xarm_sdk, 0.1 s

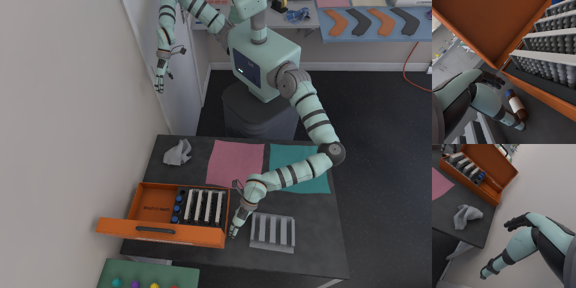R 430 -176 274, 0 0 -100, 86 50 0, 81, tips 13 -10 103, 18 89 104, 3 90 105. L 525 459 42, 9 -12 -99, -87 -49 -2, 77, tips 12 6 105, 18 -84 105, 3 -84 105. Base. Camera 709 720 1010, -29 -52 -80, -82 57 -8
right.set_servo_cartesian([430.0, -176.5, 273.9, -180.0, 0.0, 120.2])
right.set_gripper_position(850)
right.move_thumb(12.6, -10.4, 103.3)
right.move_index(17.8, 89.0, 104.3)
right.move_middle(3.4, 89.6, 105.3)
left.set_servo_cartesian([525.4, 459.0, 42.1, -178.7, -8.4, -60.6])
left.set_gripper_position(815)
left.move_thumb(12.4, 5.6, 104.6)
left.move_index(17.6, -84.4, 105.5)
left.move_middle(3.4, -84.2, 105.4)
base.move(0.0, 0.0, 0.0)

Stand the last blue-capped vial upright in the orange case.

right.set_servo_cartesian([429.9, -176.5, 274.0, -180.1, 0.0, 120.2])
right.move_thumb(12.6, -10.3, 103.3)
left.set_servo_cartesian([525.1, 459.4, 37.3, -178.7, -8.4, -60.5])
left.move_thumb(12.5, 5.8, 104.6)
left.move_index(17.6, -84.5, 105.4)
left.move_middle(3.1, -84.2, 105.4)
